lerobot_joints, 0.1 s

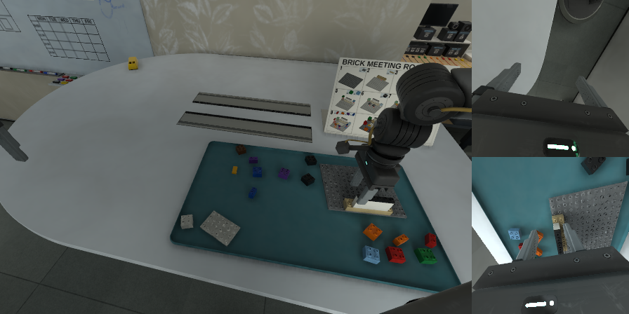R joints 123 66 -126 129 -78 6 -100, 382 -424 115, 0 0 -100, 94 -34 0, 50. L joints 148 38 -133 115 -70 38 -138, 449 319 307, 0 0 -100, -90 43 0, 110. Torso joints 931. Base. Camera 129 -21 580, 69 -18 -70, -25 -97 0
{"right_j1.pos": 122.8, "right_j2.pos": 66.0, "right_j3.pos": -126.1, "right_j4.pos": 129.0, "right_j5.pos": -77.6, "right_j6.pos": 6.1, "right_j7.pos": -100.4, "right_grip.pos": 45, "left_j1.pos": 147.8, "left_j2.pos": 38.0, "left_j3.pos": -132.5, "left_j4.pos": 115.4, "left_j5.pos": -70.4, "left_j6.pos": 37.7, "left_j7.pos": -138.4, "left_grip.pos": 100, "t1.pos": 930.9, "forward.pos": 0.0, "left.pos": 0.0, "turn_left.pos": 0.0}

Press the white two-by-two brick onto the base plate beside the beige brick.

{"right_j1.pos": 119.2, "right_j2.pos": 56.1, "right_j3.pos": -124.7, "right_j4.pos": 131.8, "right_j5.pos": -72.2, "right_j6.pos": 5.3, "right_j7.pos": -90.1, "right_grip.pos": 45, "left_j1.pos": 147.9, "left_j2.pos": 38.0, "left_j3.pos": -132.5, "left_j4.pos": 115.5, "left_j5.pos": -70.4, "left_j6.pos": 37.8, "left_j7.pos": -138.4, "left_grip.pos": 100, "t1.pos": 930.2, "forward.pos": 0.0, "left.pos": 0.0, "turn_left.pos": 0.0}
